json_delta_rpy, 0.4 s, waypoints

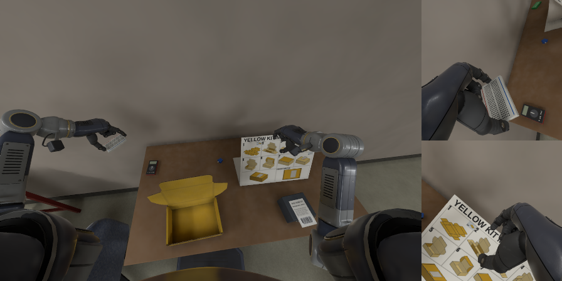R 470 -286 329, 19 5 -98, 95 26 20, 32, tips 15 15 124, 15 79 125, 6 43 74, -10 40 66, -21 39 60. L 467 410 348, 11 -10 -99, -71 68 -15, 52, tips 16 -2 125, 16 -93 126, 6 -45 63, -10 -43 56, -22 -42 51. Base. Head 0 52. Camera 105 9 809, 62 0 -78, 0 -100 1

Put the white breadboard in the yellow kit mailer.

{"right": {"position": {"x": 2.8, "y": -4.9, "z": -2.5}, "rotation": {"roll": 0.3, "pitch": 0.0, "yaw": 0.0}, "thumb": {"thumb_x": 0.1, "thumb_y": -0.3, "thumb_z": 0.0}, "index": {"index_x": 0.0, "index_y": 0.2, "index_z": 0.0}, "middle": {"middle_x": 0.0, "middle_y": 0.0, "middle_z": 0.1}, "ring": {"ring_x": -0.1, "ring_y": 0.1, "ring_z": 0.0}, "little": {"little_x": 0.4, "little_y": 0.0, "little_z": 0.0}}, "left": {"position": {"x": 2.9, "y": -5.1, "z": 0.7}, "rotation": {"roll": 0.4, "pitch": 0.2, "yaw": -0.1}, "grip": 0.38, "thumb": {"thumb_x": 1.0, "thumb_y": -40.0, "thumb_z": -6.0}, "index": {"index_x": 2.2, "index_y": 39.4, "index_z": -3.8}, "middle": {"middle_x": 0.0, "middle_y": 0.0, "middle_z": -0.1}, "ring": {"ring_x": -0.1, "ring_y": 0.7, "ring_z": 0.2}, "little": {"little_x": 0.6, "little_y": 0.8, "little_z": 0.1}}, "base": {"forward": -0.9, "left": 1.2, "turn_left": 0.2}}
